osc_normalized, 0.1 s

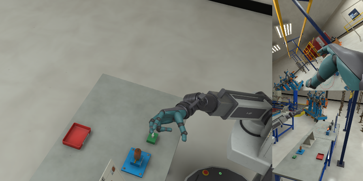R 334 641 1501, -40 92 -3, 88 39 26, 93, tips 15 -10 122, 24 103 119, 6 105 123, -9 32 79, -18 33 71. Camera 158 1344 2378, 29 -66 -70, -88 -47 8

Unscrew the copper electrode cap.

[0.152, -0.056, -0.265, -0.235, 0.172, -0.060, -1.00, 0.000, 0.000, 0.000, 0.000, 0.000, 0.000, 0.000, 0.000, 0.000, 0.000, 0.000, 0.000, 0.000, 0.000, 0.000]
